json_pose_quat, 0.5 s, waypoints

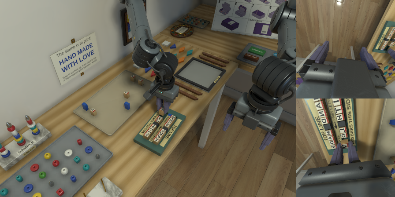R 274 -65 73, 0 0 -100, 8 -100 0, 19. L 330 240 216, 0 0 -100, 0 -100 0, 94. Base. Camera 778 247 725, -56 -43 -71, -60 80 -1
{"right": {"position": [0.274, -0.065, 0.073], "rotation": [0.000, 0.999, 0.042, 0.000], "gripper": 0.019}, "left": {"position": [0.330, 0.240, 0.216], "rotation": [0.000, -1.000, 0.000, 0.000], "gripper": 0.094}, "base": [0.000, 0.000, 0.000]}

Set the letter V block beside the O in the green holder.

{"right": {"position": [0.274, -0.064, 0.057], "rotation": [0.000, 0.999, 0.039, 0.000], "gripper": 0.011}}
